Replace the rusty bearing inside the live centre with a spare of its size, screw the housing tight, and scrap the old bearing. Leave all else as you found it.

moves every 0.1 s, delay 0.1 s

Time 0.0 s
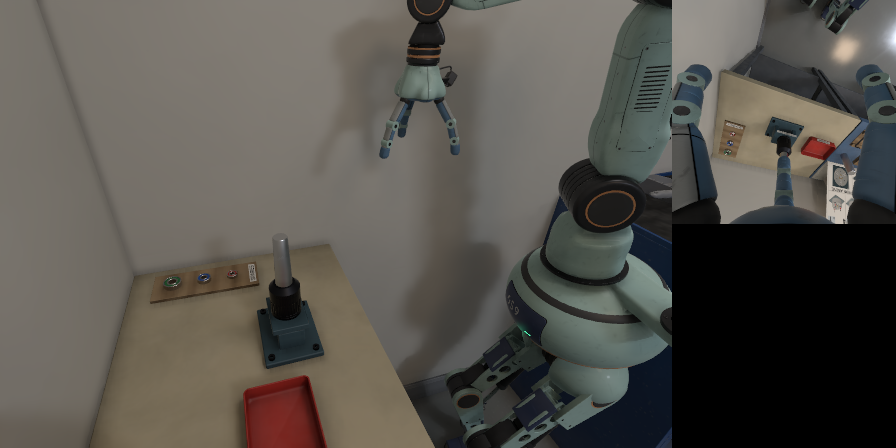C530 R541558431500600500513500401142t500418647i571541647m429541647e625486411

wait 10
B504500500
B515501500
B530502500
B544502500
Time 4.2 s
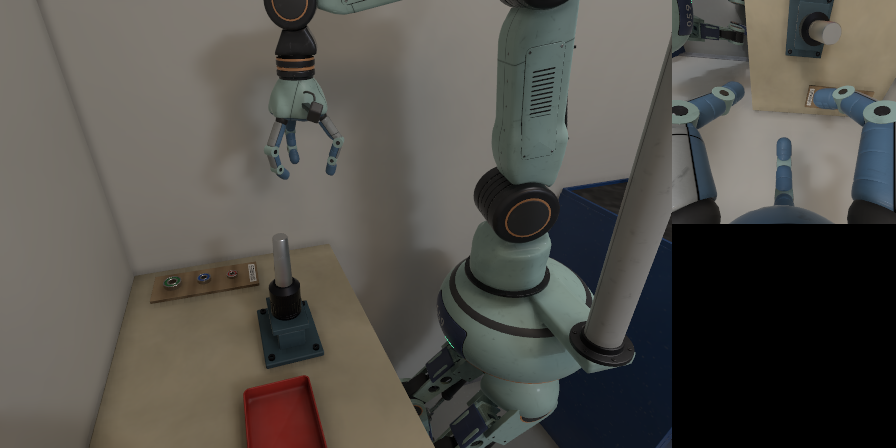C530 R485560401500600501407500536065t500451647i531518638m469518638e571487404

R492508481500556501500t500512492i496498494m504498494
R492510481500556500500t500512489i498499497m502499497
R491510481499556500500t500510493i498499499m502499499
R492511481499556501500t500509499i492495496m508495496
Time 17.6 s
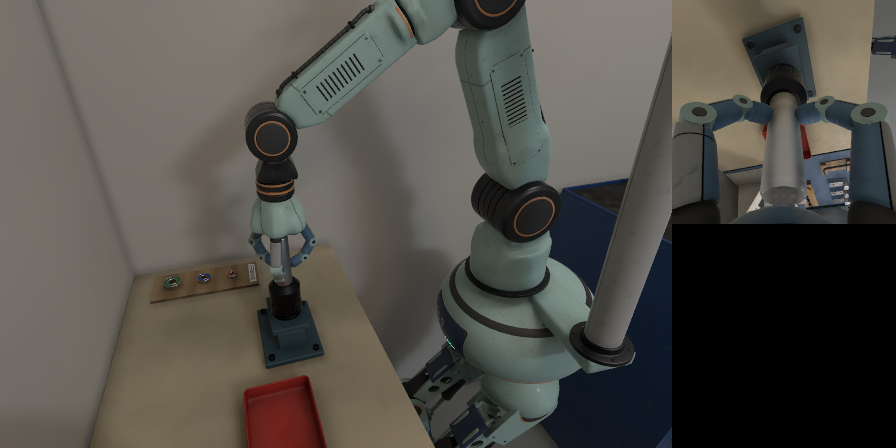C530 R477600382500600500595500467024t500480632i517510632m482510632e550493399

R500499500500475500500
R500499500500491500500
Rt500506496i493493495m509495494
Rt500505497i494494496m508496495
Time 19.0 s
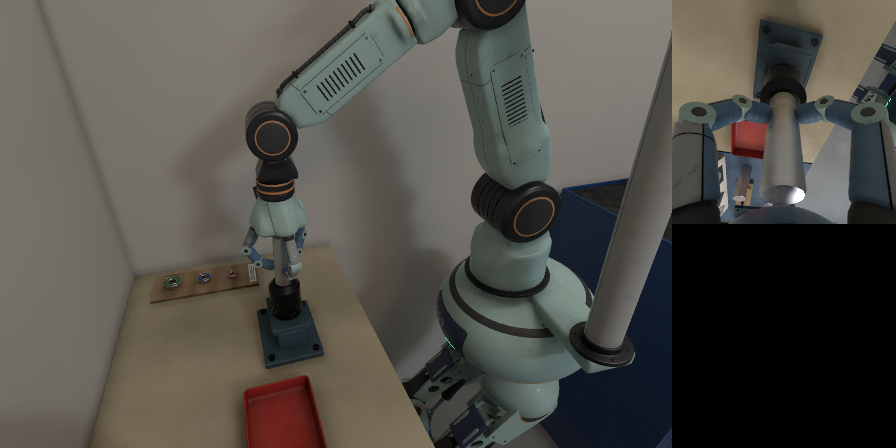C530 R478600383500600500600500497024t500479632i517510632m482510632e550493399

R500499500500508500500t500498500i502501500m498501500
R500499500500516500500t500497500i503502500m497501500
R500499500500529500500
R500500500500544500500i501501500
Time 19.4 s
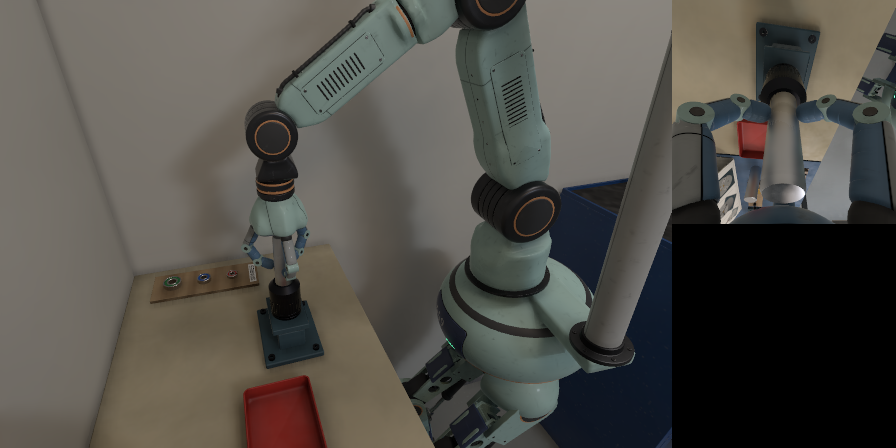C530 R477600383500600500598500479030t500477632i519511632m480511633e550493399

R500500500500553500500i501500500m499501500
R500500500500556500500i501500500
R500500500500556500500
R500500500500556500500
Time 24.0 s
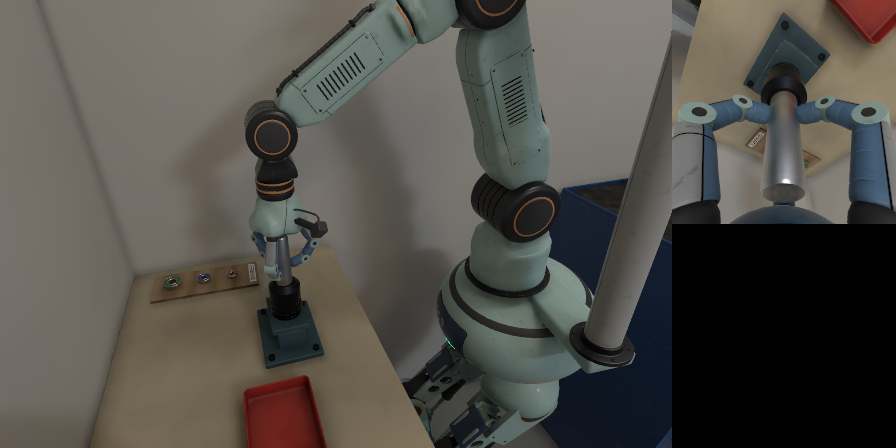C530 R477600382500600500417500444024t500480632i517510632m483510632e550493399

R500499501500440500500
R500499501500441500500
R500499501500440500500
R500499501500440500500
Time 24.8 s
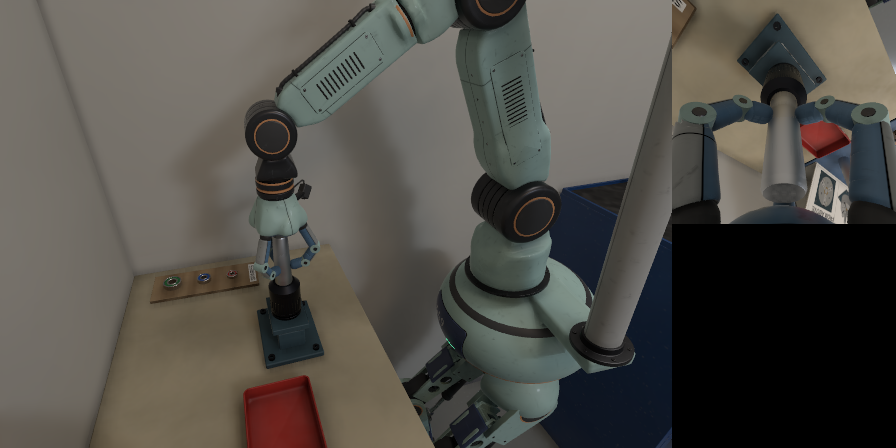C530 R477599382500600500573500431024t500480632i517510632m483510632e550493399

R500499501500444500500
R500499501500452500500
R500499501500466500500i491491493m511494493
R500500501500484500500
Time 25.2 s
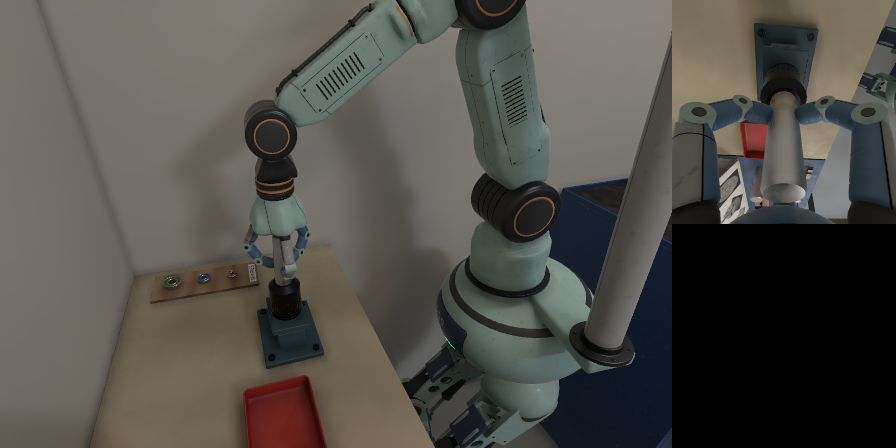C530 R477599382500600500600500494024t500479632i517510632m483510632e550493399

hold
hold
R500500501500503500500t500506497i493493495m508495495
R500500501500506500500t500502499i497498499m503498499
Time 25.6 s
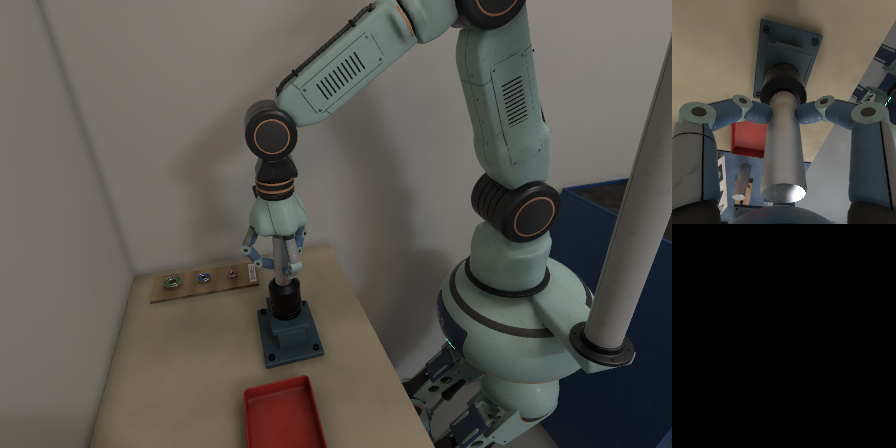C530 R478599382500600500600500497024t500479632i517510632m483510632e550493399

R500500501500513500500t500499500i501501500m499500500
R499500501500522500500t500497500i503502500m497501500
R499500501500537500500
R500500500500550500500
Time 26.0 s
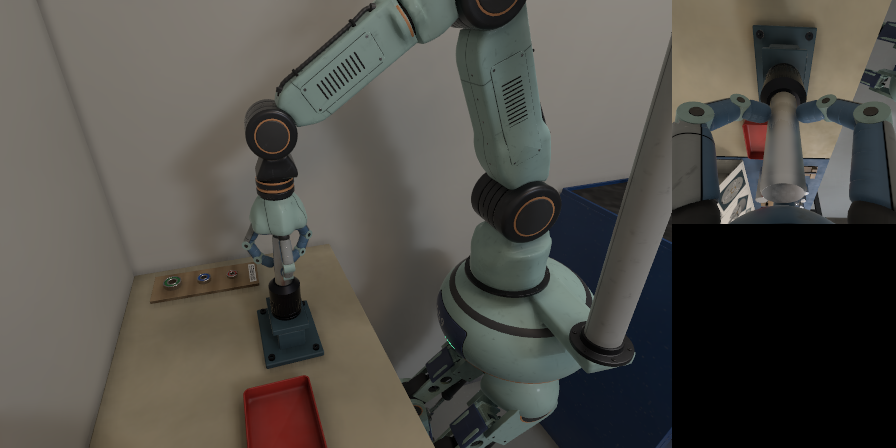C530 R477599383500600500589500455030t500476632i520511632m480512632e550493399

R500500500500555500500
R500500500500557500500
R500500500500557500500
R500500500500557500500
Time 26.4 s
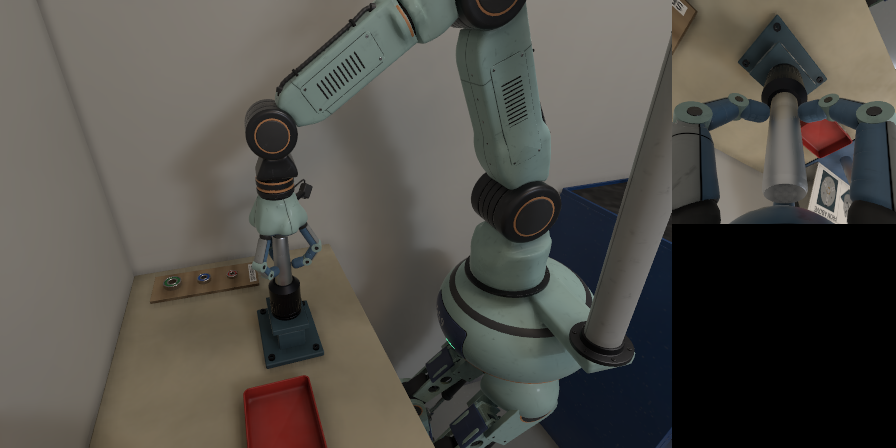C530 R477599383500600500535500406031t500476632i520512632m480511632e550493399

R500500500500556500500
R500500500500556500500
R500500500500556500500m500501500
R500500500500557500500m499501500
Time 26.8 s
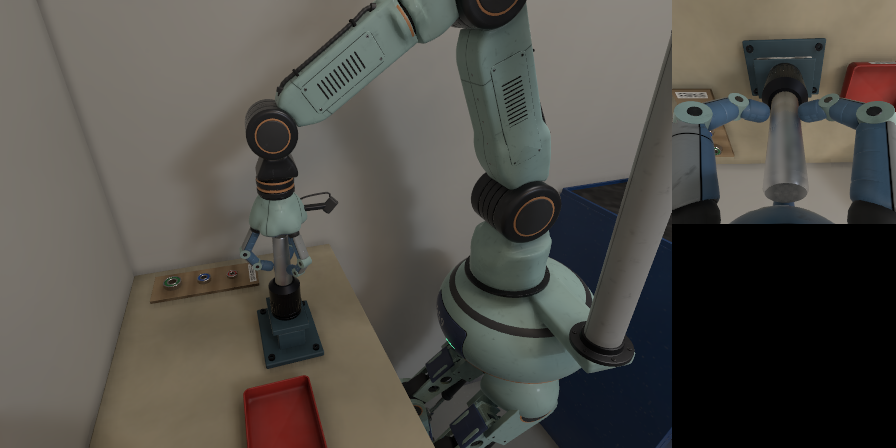C530 R477599383500600500453500412031t500476632i520512632m480511632e550493399

R500500500500556500500
R500500500500556500500
R500500500500557500500
R500500500500557500500
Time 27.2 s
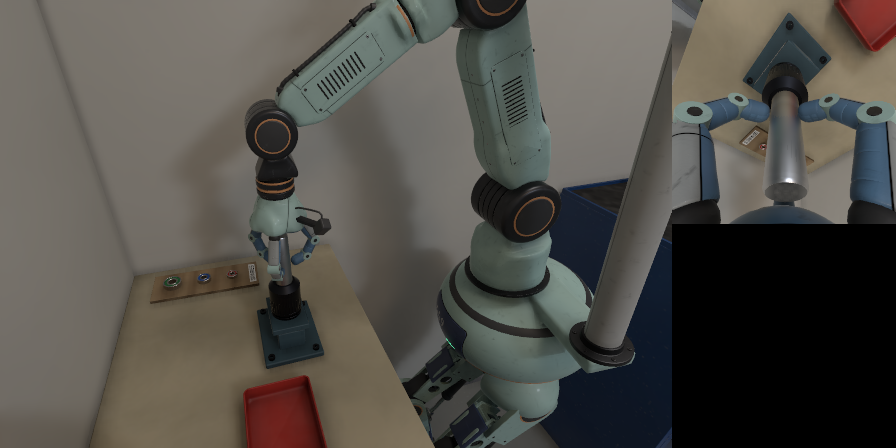C530 R477599383500600500403500476032t500476632i521512632m479512632e550493399

R500500500500557500500
R500500500499556500500
R500500500500557500500
R500500500500556500500t500500501i501501501
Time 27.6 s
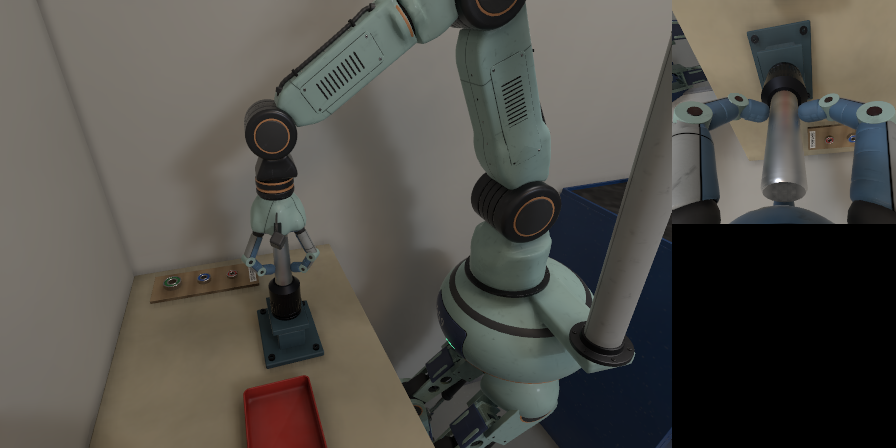C530 R477599383500600500418500557032t500476632i521512632m479512632e550493399

R500500500500556500500
R500500500500557500500
R500500500500557500500
R500500500500555500500
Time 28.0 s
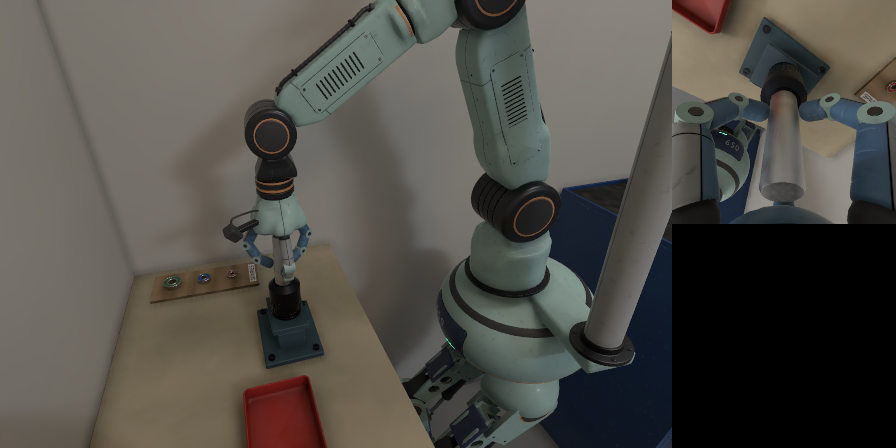C530 R477599383500600500488500599033t500476633i521512633m479512632e550493399

R500500500500547500500
R500500500501537500500
R500500500501521500500
hold
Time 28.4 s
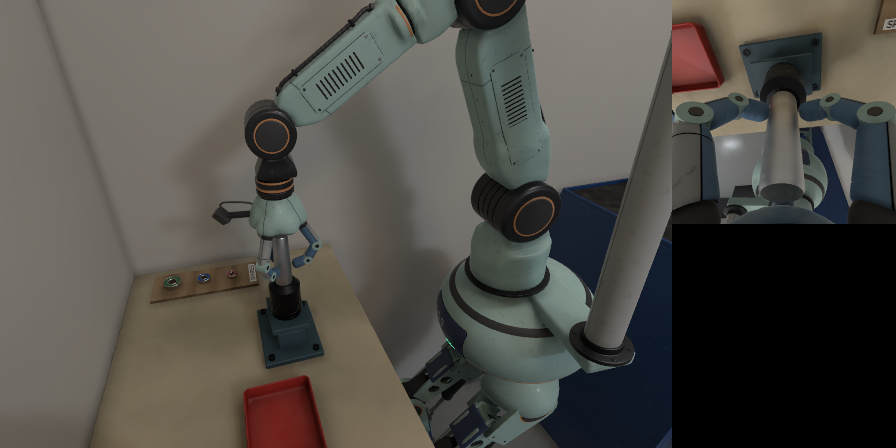C530 R477599383500600500541500591033t500476633i521512633m479512632e550493399

R500500500500501500500
hold
hold
hold
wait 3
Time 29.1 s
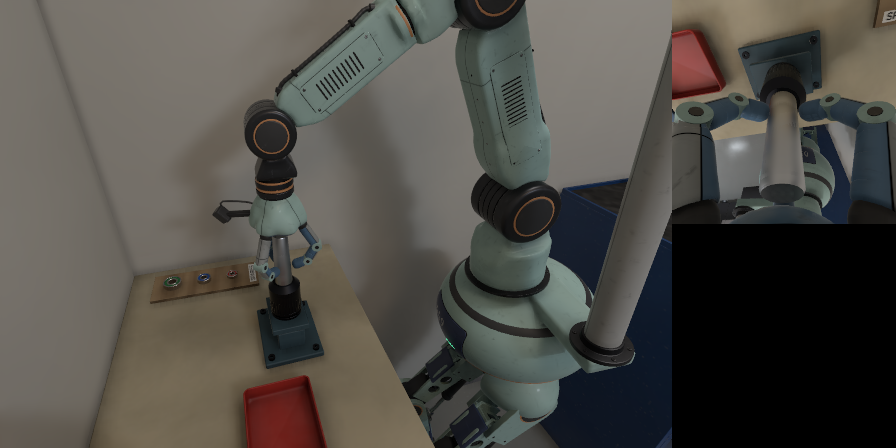C530 R477599383500600500542500591033t500476633i521512633m479512632e550493399

hold
R500500500500499500500t500505500i495497500m504498500
R500500500500497500500
R500500500500495500500t500502500m504498500
R500501500500491500500t500501499i497498498m502499499
R501501500500480500500t500507495i491494493m509495494
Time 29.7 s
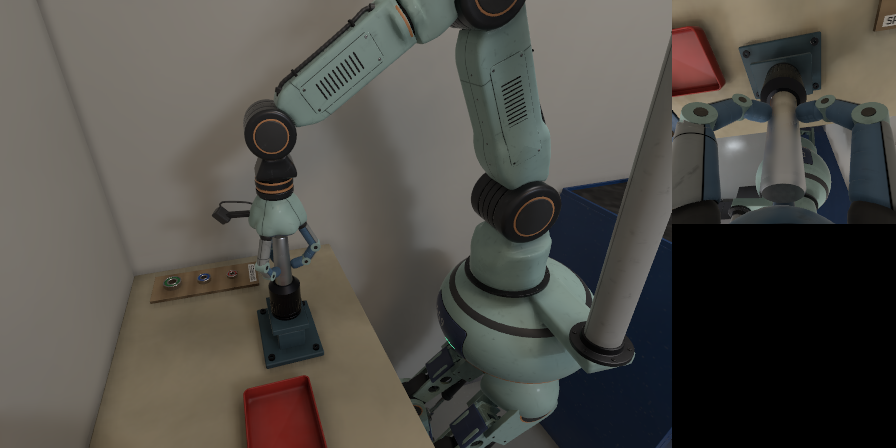C530 R477599383500600500537500593027t500478633i518511633m481511633e550493399

R501500500500468500500t500512492i485491488m515492489
R500500500499456500500i485490489m515492490
R500499500499446500500i486491490
R501499500500441500500t500510494m513493491
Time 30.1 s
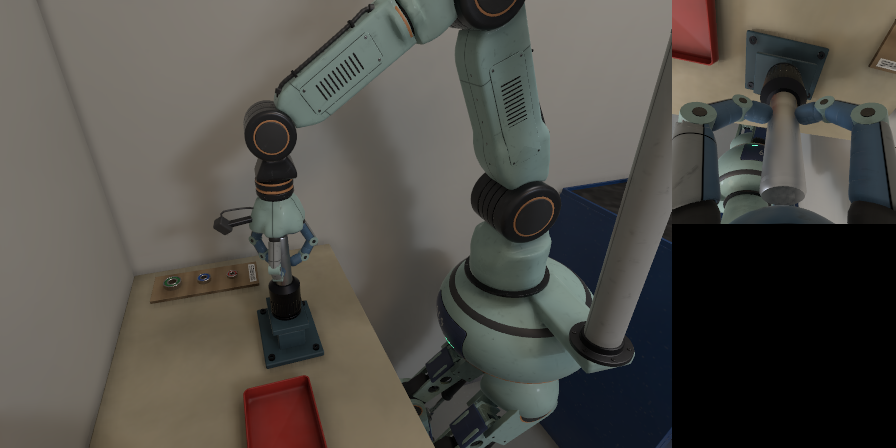C530 R477600382500600500484500599024t500479632i517510632m482510631e550493399

R501499500500440500500i487491491m513493492
R501499500500440500500i488491491m512493492
R501499501500440500500t500509495i488491492
R501499501500440500500i489492492m511494493
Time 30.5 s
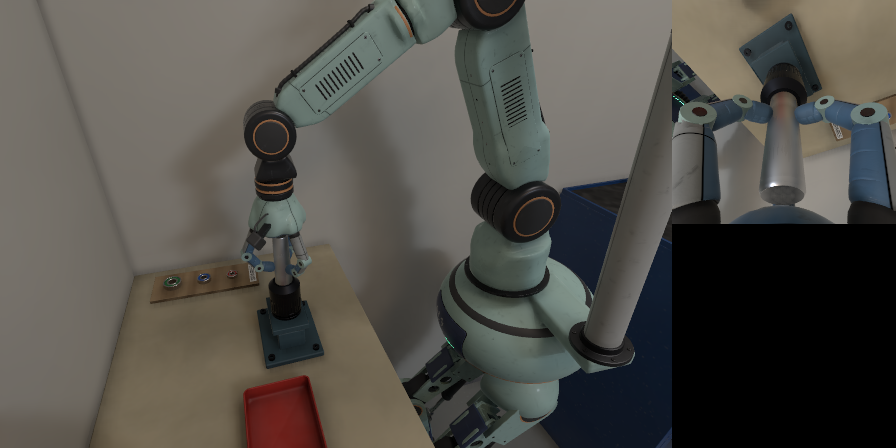C530 R477600382500600500413500550024t500479632i517510632m483510631e550493399

R501499501500440500500
R501499501500441500500t500508495
R501499501500440500500
R500499501500440500500
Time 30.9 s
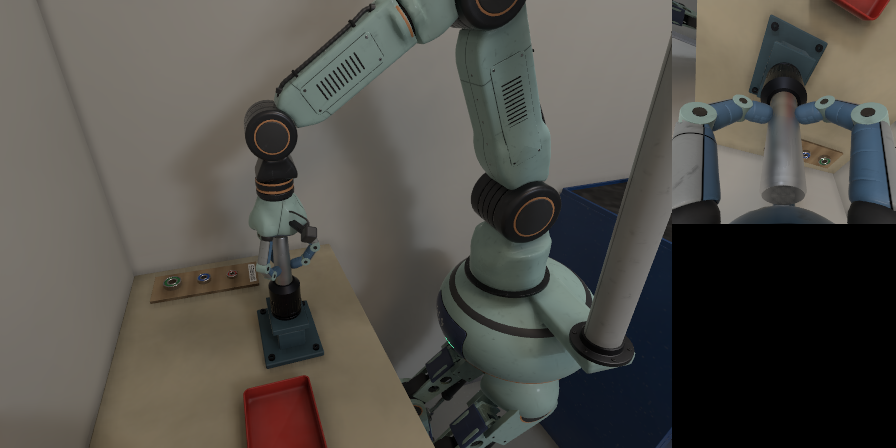C530 R477600382500600500407500464024t500480632i517511632m483510631e550493399

R500499501500440500500
R500499501500441500500
R500499501500440500500i490492493m510494494
R500499501500440500500
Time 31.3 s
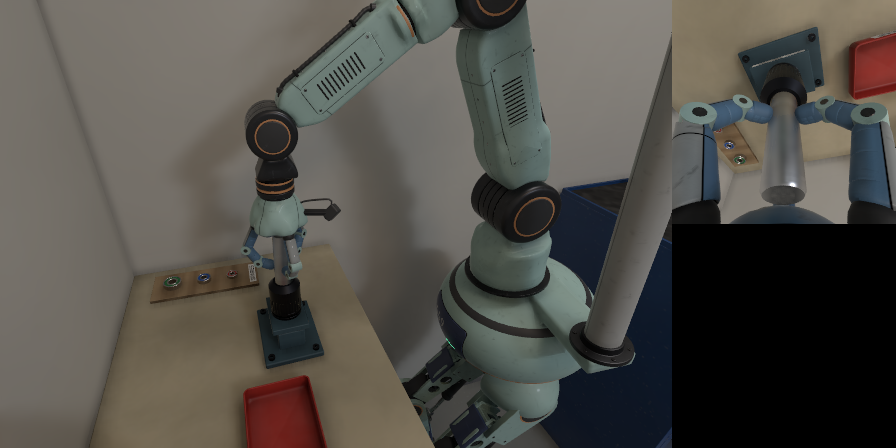C530 R477599382500600500470500405024t500480632i517511632m483510631e550493399

R500499501500440500500
R500499501500440500500
R500499501500440500500
R500499501500440500500
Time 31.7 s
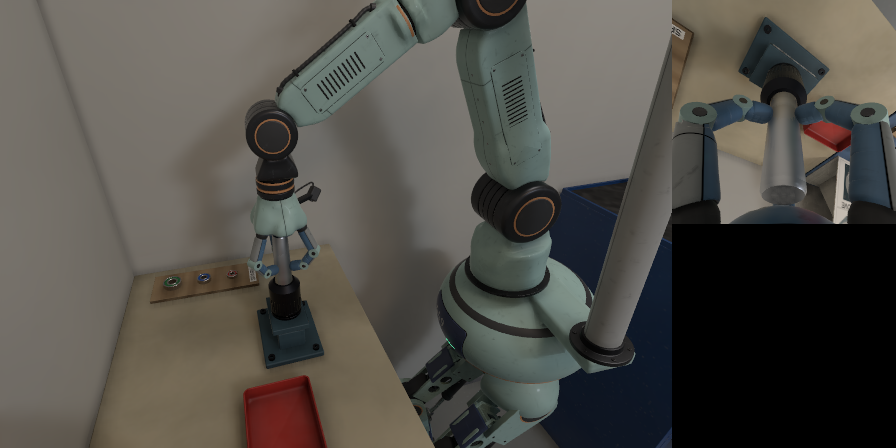C530 R478599382500600500556500417024t500479632i517510632m482510632e550493399

R500499501500441500500
R500500501500449500500
R500500500500458500500
R500499500500475500500
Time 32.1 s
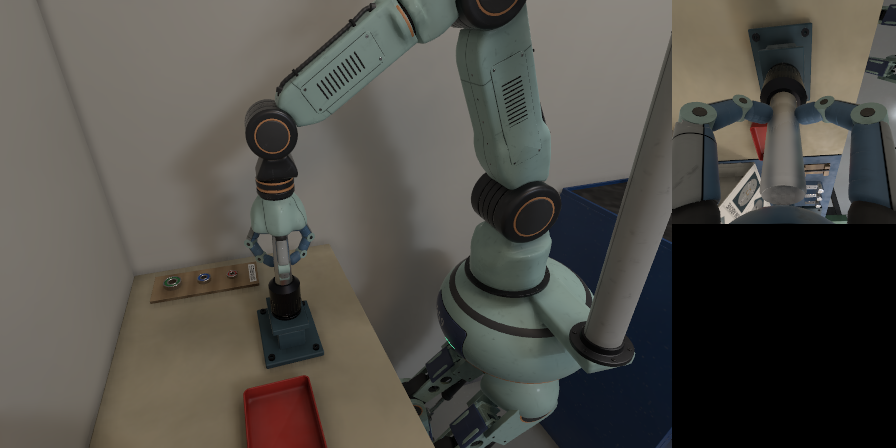C530 R478599382500600500599500483024t500479632i517510632m482510632e550493399

hold
hold
Ri491491493
hold
hold
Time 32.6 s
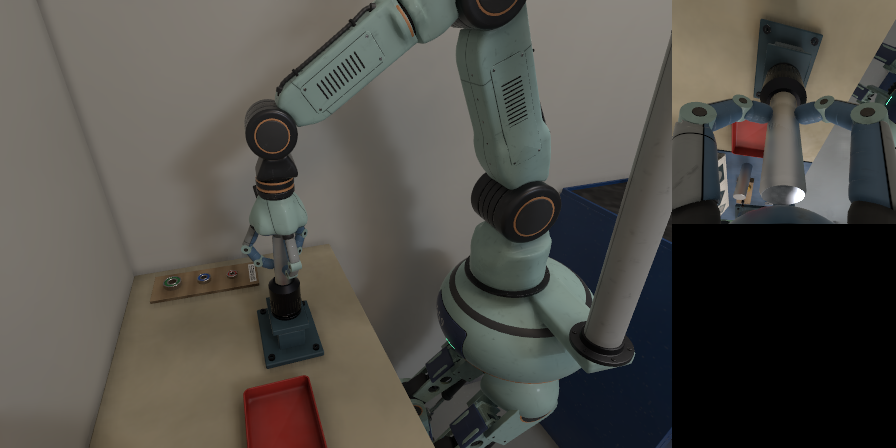C530 R478599382500600500600500497024t500479632i517510632m482510632e550493399

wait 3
R500499501500501500500t500504498i495496497m505497497
R500499501500505500500t500499500i499500500m501500500
R500499500500512500500t500498500i502501500m498501500
R499499500500521500500t500497500i503502500m497501500
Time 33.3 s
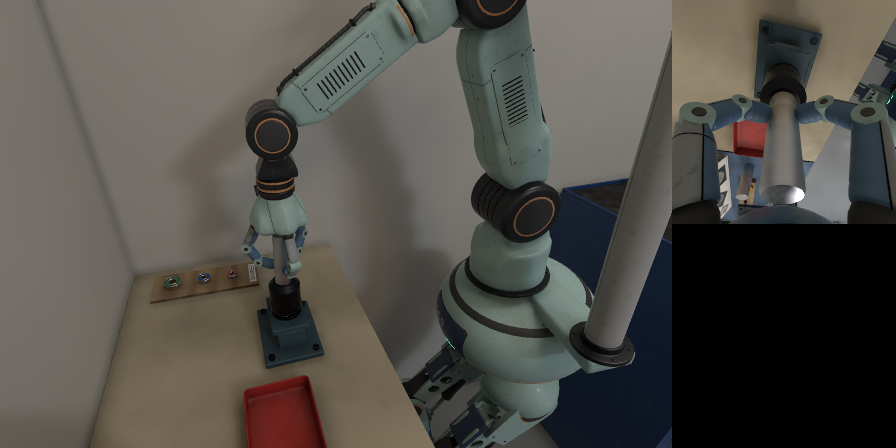C530 R478599382500600500600500491026t500478633i518510633m482511632e550493399

R499500500500536500500
R500500500500550500500
R501500500500556500500
R500500500500557500500i501500500
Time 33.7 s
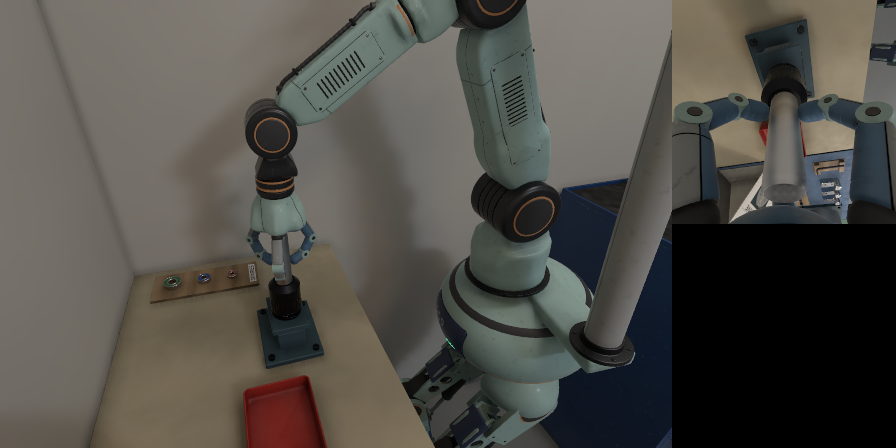C530 R477599383500600500577500437031t500476632i520512632m479511632e550493399

R500500500500556499500m500501500
R500500500500556499500
R500500500500556500500
R500500500500556500500
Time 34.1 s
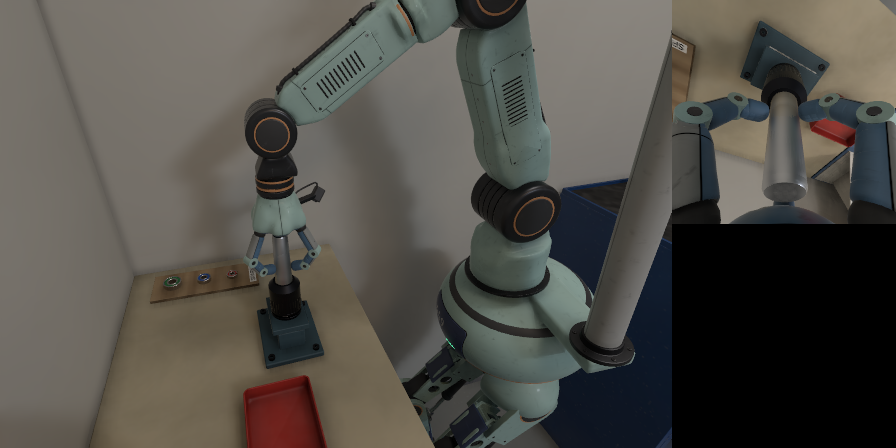C530 R477599383500600500504500400032t500475632i521512632m479512632e550493399

R500500500500556500500
R500500500500557500500
R500500500500556500500
R500500500500556500500
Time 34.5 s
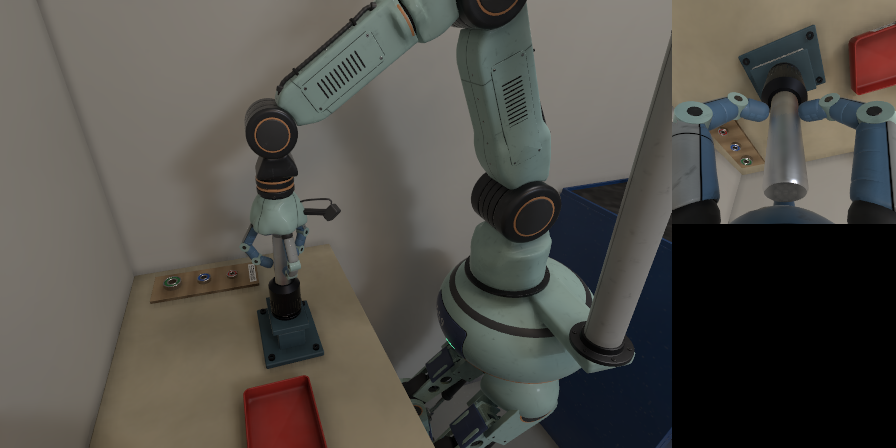C530 R477599383500600500428500430032t500475632i521512632m479512632e550493399

R500500500500556500500
R500500500500556500500
R500500500500557500500
R500500500500557500500
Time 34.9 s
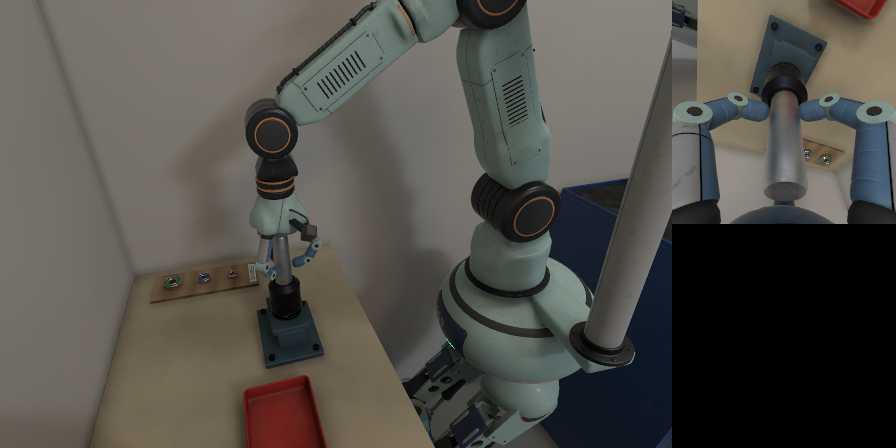C530 R477599383500600500400500508032t500475632i521512632m479512632e550493399

R500500500500556500500
R500500500500556500500
R500500500500556500500
R500500500500556500500
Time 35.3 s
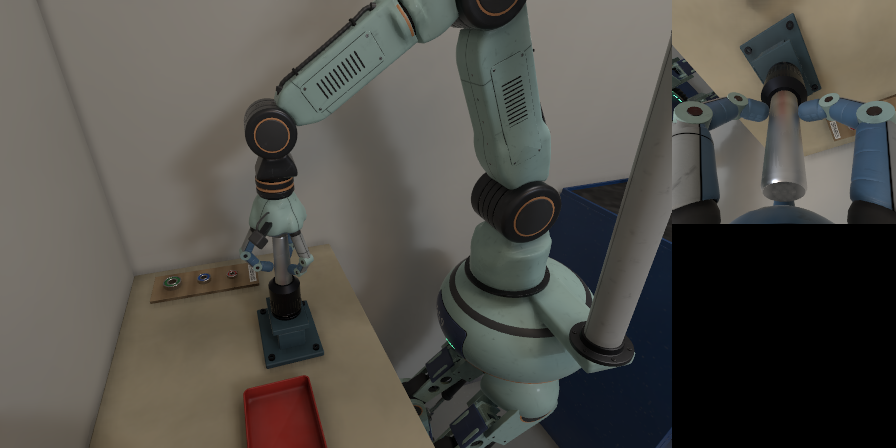C530 R477599383500600500440500580032t500475632i521512632m479512632e550493399

R500500500500556500500
R500500500500555500500
R500500500500548500500
R500500500500537500500
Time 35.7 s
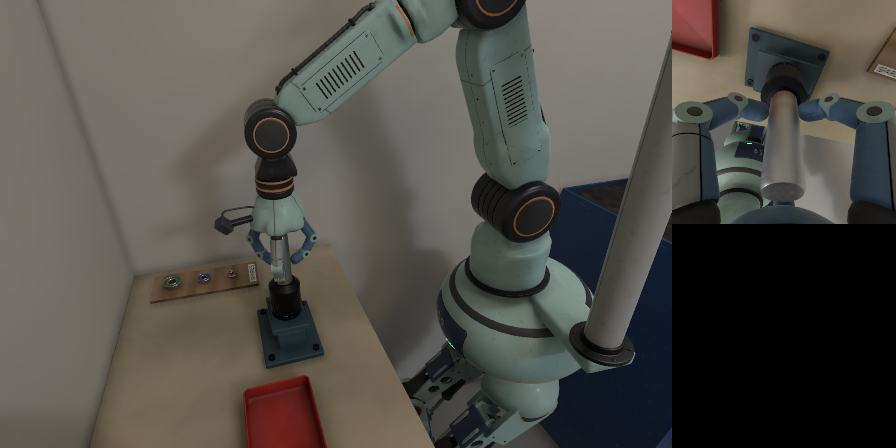C530 R477599383500600500517500599032t500475632i521512632m479512632e550493399

R500500500500521501500
hold
hold
hold
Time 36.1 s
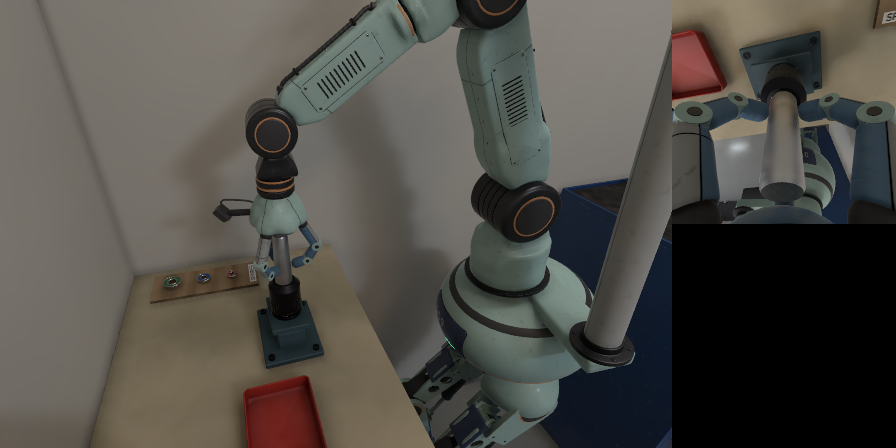C530 R477599383500600500542501591032t500475632i521512632m479512632e550493399

hold
hold
R500501500
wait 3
R500500500500499500500t500505500i496498500m504498500
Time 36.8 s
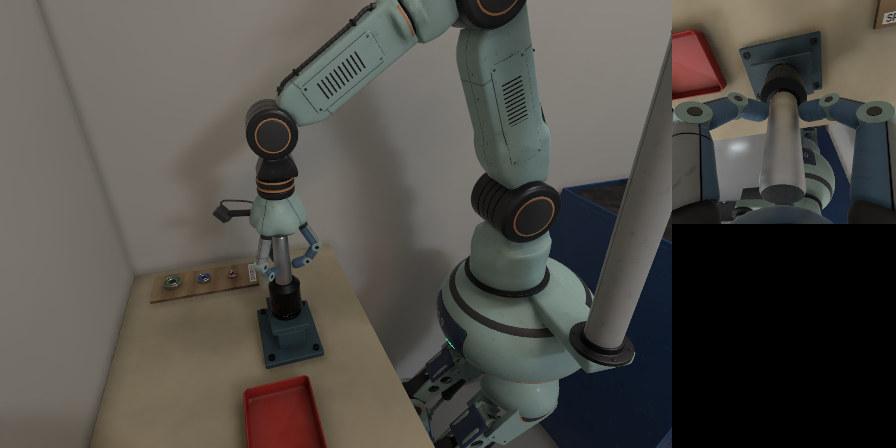C530 R477599383500600500542500591032t500475632i521512632m479512632e550493399

R500500500500498500500
R500500500500495500500t500505500i496498500m504498500
R500500500500490500500t500499500i499500500m500499500
R500500500500480500500t500504497i493496495m507496496
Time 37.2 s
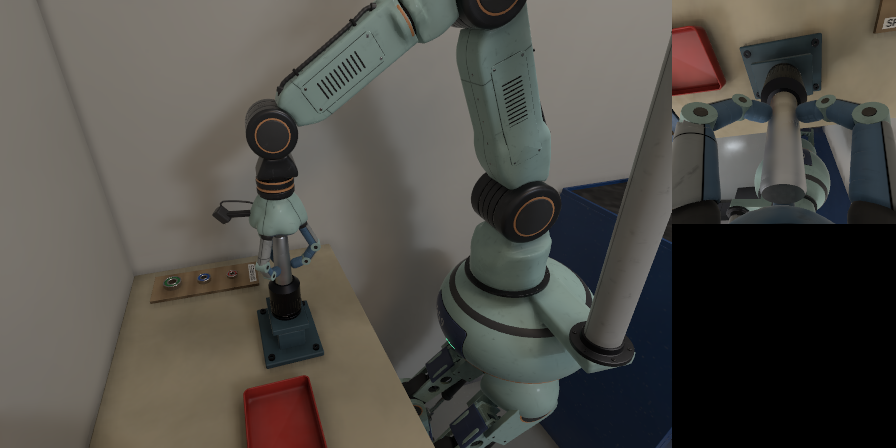C530 R477599382500600500534500594027t500479633i518511633m481511633e550493399

R500500501500469500500t500510493i487491490m514492490
R500499500500456500500t500514491i483488486m518491486
R500498500500446500500i484489488m517492488
R500498500500441500500t500513492
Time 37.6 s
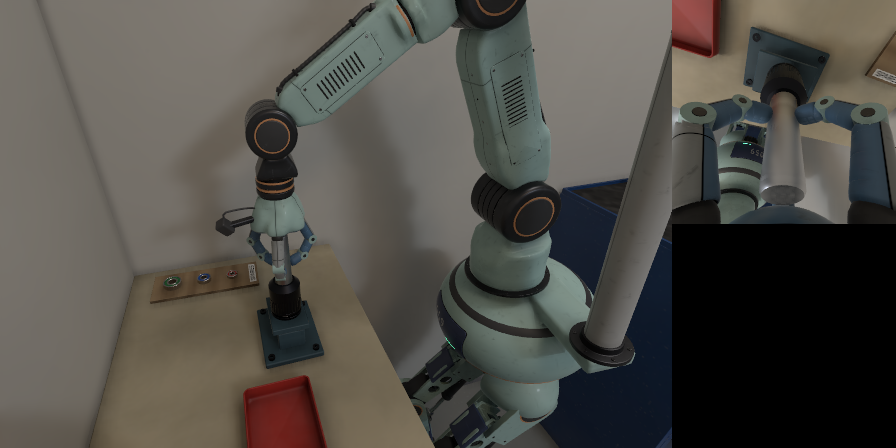C530 R477599382500600500473500596024t500479632i517510632m482509632e550493399

R500497500500441500500
R501497500500441500500
R501497500500440500500
R501496501500440500500
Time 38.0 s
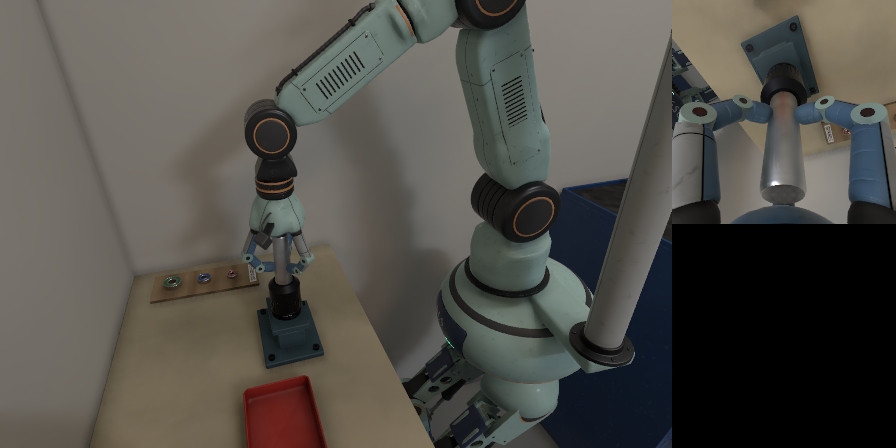C530 R477599382500600500408500540024t500480632i517511632m483510632e550493399

R500496501500440500500
R500496501500441500500
R501496501500440500500
R501495501500440500500
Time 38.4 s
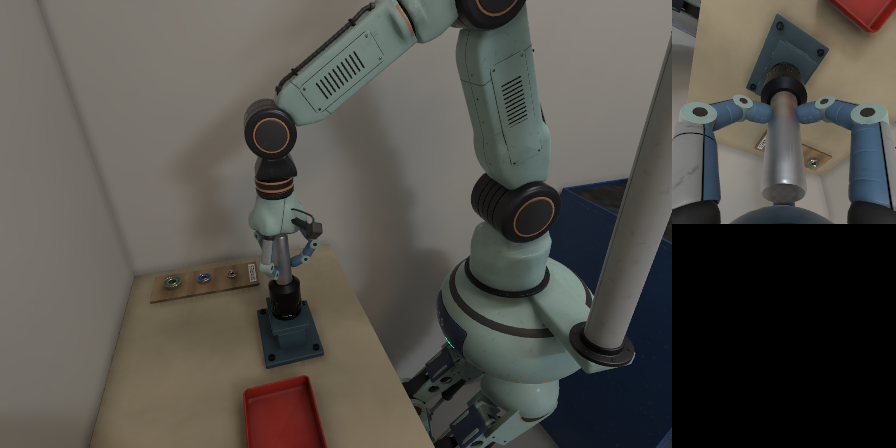C530 R477599382500600500411500454024t500480632i517511632m483510632e550493399

R500495501500440500500
R500495501500441500500t500511492i485488487
R500494501500440500500
R500494501500440500500
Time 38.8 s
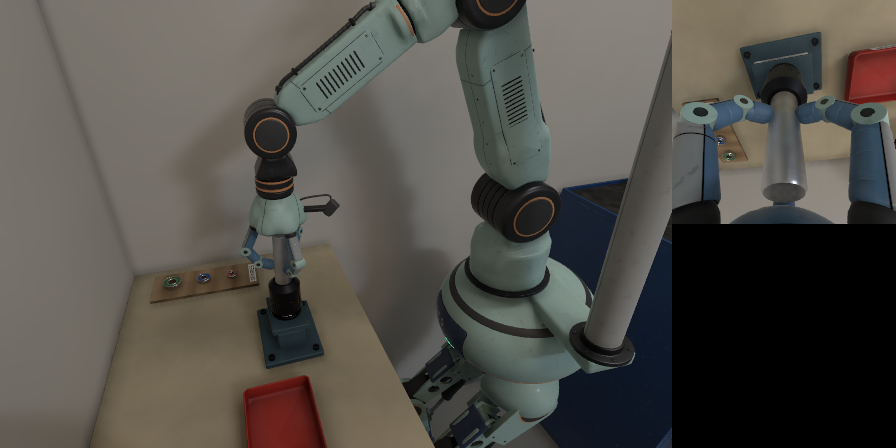C530 R477599382500600500481500402024t500480632i517511633m483510632e550493399

R500494501500440500500
R500494501499440500500
R500493501499441500500
R500493501500440501500t500511493i486488488m516492488
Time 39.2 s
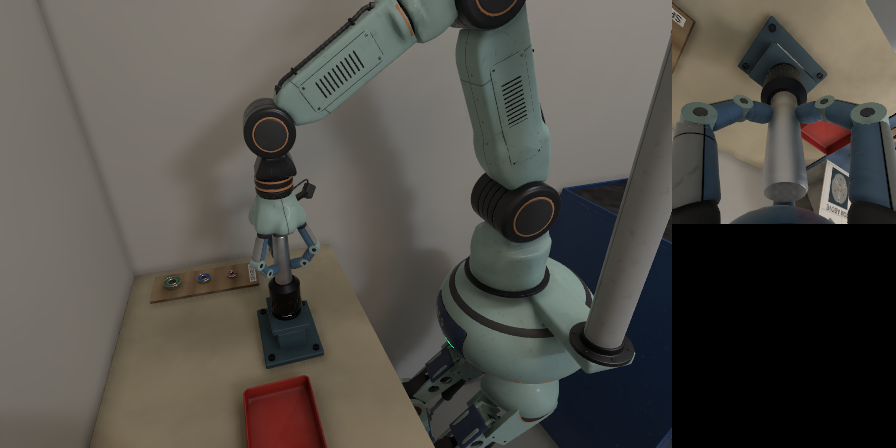C530 R477599382501600500565499424024t500480632i517510633m483510633e550493399

R500493501500442501500i484490488m515491488
R500493501500448500500i484491488
R500496500500458500500t500511492m514491489
R500497499500476500500
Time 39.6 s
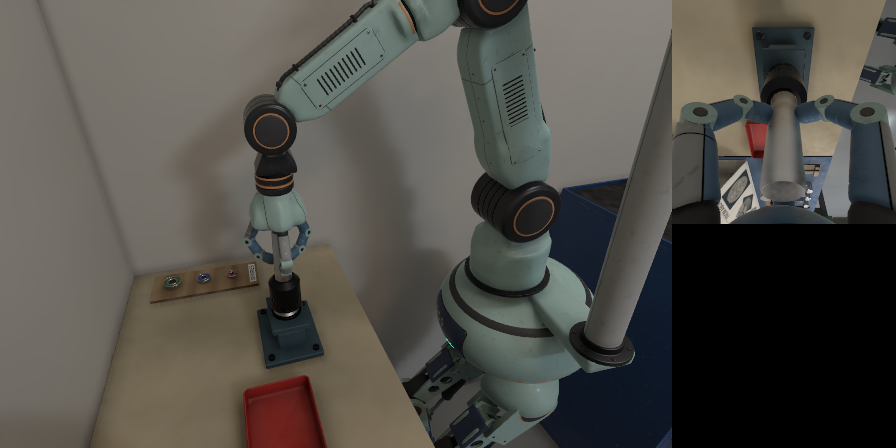C530 R477598383500600500599500490024t500480633i517510633m483510632e551493399

R501497500500491500500
hold
hold
R500490500
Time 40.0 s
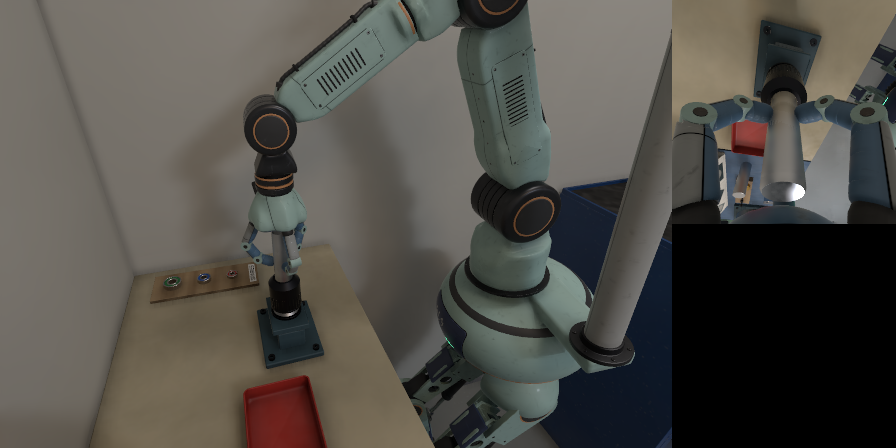C530 R477598383500600500600500498024t500480633i517510633m483510632e551493399

R500483500
R501472500
R500467499
R495473494
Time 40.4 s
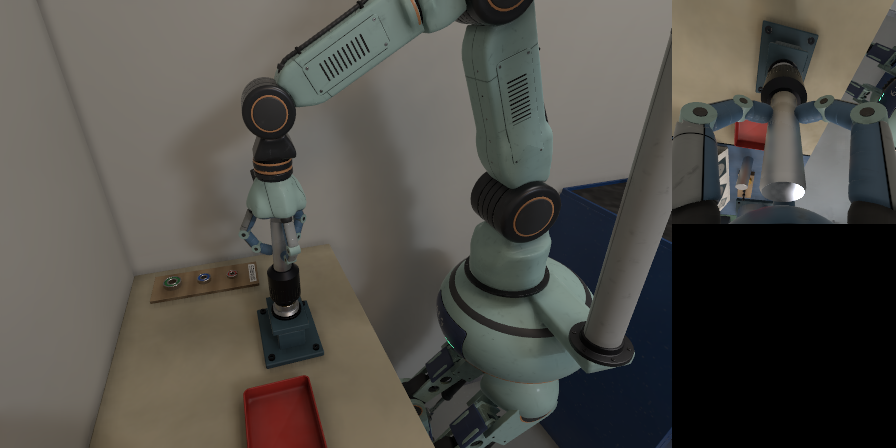C530 R477588383500600500600500498024t500480633i517510633m483510632e555491400

R489486487
R480500478
R474511472
R472521469
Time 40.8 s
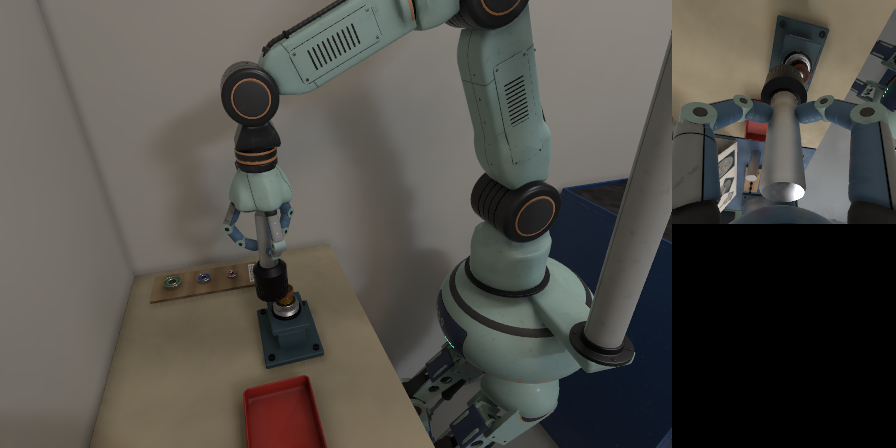C530 R469588374501600501600500498024t500480633i517510633m483510632e547495396

R473527470
R476533473
R479536477499500501500
R484538482
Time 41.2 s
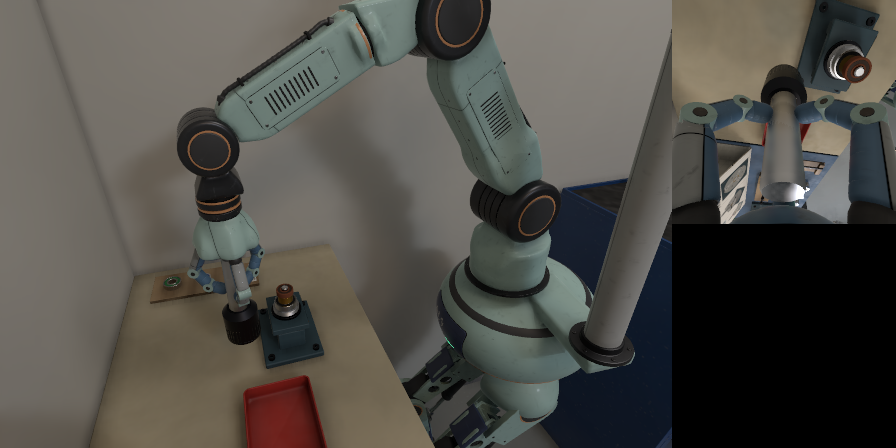C530 R457605361501600500600499498024t500480633i517510632m483510632e532504389

R489537488
R494529494
R499519498
R501510500
